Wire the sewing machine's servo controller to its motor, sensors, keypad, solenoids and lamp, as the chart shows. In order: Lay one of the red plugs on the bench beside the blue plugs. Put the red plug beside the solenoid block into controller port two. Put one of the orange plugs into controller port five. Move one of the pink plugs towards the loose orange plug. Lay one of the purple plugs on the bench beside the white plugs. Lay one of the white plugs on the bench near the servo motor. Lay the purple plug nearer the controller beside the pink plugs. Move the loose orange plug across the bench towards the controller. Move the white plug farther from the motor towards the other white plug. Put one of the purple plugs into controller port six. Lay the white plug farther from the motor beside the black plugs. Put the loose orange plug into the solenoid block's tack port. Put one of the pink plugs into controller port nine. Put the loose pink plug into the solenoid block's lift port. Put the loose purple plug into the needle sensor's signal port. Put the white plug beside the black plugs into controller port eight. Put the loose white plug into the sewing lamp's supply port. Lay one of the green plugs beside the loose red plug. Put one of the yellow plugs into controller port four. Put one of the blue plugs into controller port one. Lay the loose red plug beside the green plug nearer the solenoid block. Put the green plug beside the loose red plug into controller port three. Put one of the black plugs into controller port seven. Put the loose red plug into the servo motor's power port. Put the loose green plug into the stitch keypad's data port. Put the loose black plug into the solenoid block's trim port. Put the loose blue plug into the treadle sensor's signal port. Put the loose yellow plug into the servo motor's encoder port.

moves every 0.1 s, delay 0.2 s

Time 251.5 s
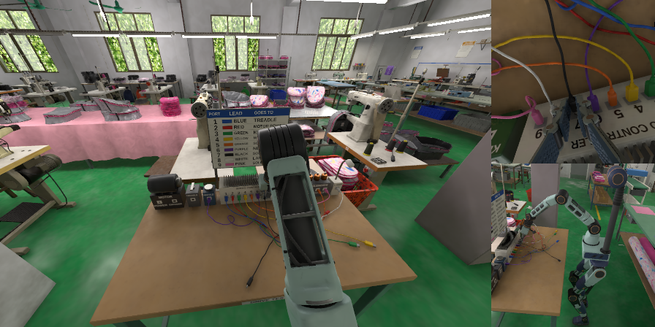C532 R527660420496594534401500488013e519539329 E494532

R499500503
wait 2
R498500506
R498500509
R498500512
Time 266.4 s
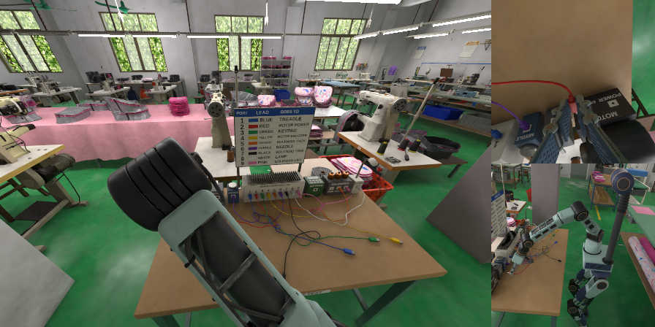C532 R437644389497592539400500493013e471537293 E494532

R461521513
R471523517
R483522518501499501500
R493519516
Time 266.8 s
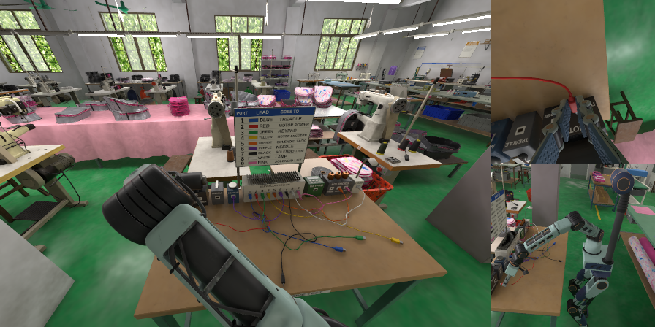C532 R420650392496591541401501489013e464548296 E494532

R498511510
hold
hold
hold
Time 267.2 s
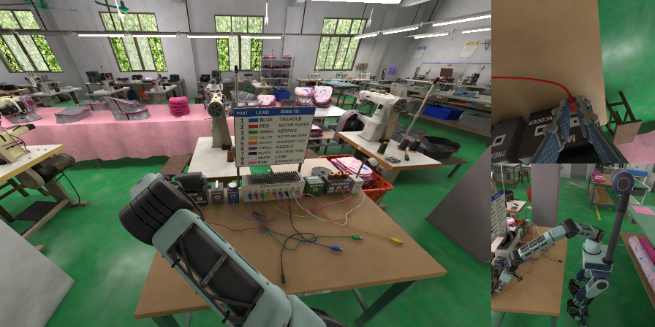C532 R416658398495591541401500488013e462558302 E494532

R504500510
R507500520
R506502521499500500500
R501503514
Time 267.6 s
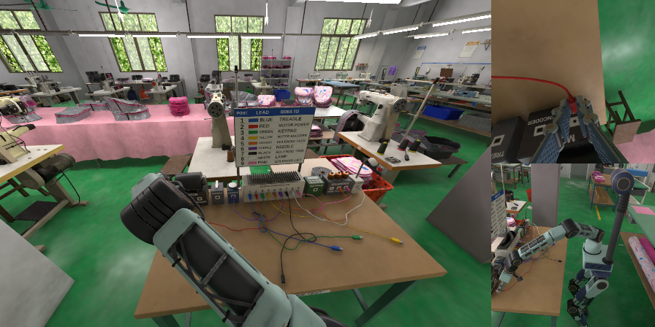C532 R416658400495591542401500488013e462558303 E494532

R499505509
R499504507
R499503506
R499501505
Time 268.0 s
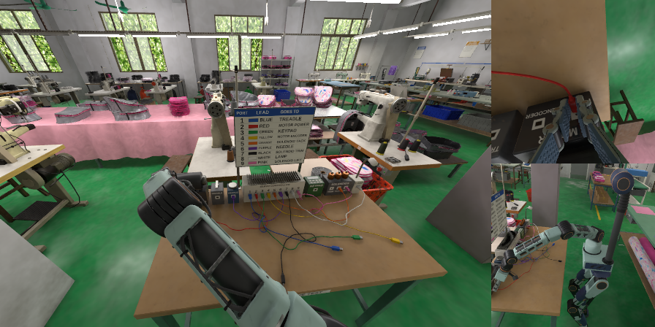C532 R417659407495591541401500488013e464563309 E494532

hold
hold
hold
R499500506
